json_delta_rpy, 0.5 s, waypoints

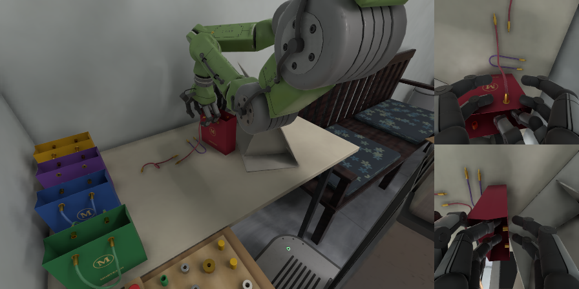R 529 -8 140, -31 0 -95, -2 -100 0, 18, tips 18 -16 147, 18 17 147, -18 17 147, -18 -17 146. L 527 70 126, 17 1 -99, 99 0 17, 43, tips 19 29 131, 18 -30 131, -18 -30 130, -18 30 130. Base. Camera -17 477 509, 60 -54 -59, -67 -74 -2

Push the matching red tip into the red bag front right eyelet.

{"right": {"position": {"x": -13.0, "y": -0.2, "z": 21.2}, "grip": 0.15, "thumb": {"thumb_x": 0.0, "thumb_y": 0.0, "thumb_z": 0.1}, "index": {"index_x": 0.0, "index_y": 1.0, "index_z": 0.0}, "middle": {"middle_x": 0.0, "middle_y": 0.0, "middle_z": -0.4}, "ring": {"ring_x": 0.0, "ring_y": 0.0, "ring_z": -0.3}}, "left": {"position": {"x": -5.7, "y": 32.6, "z": 20.1}, "rotation": {"roll": -1.6, "pitch": 0.5, "yaw": 12.6}, "thumb": {"thumb_x": -0.1, "thumb_y": 1.6, "thumb_z": 0.3}, "index": {"index_x": 0.0, "index_y": -1.1, "index_z": 0.0}, "middle": {"middle_x": 0.0, "middle_y": -0.3, "middle_z": -0.2}, "ring": {"ring_x": 0.0, "ring_y": 0.4, "ring_z": 0.0}}, "base": {"forward": -0.5, "left": -0.1, "turn_left": 0.0}}
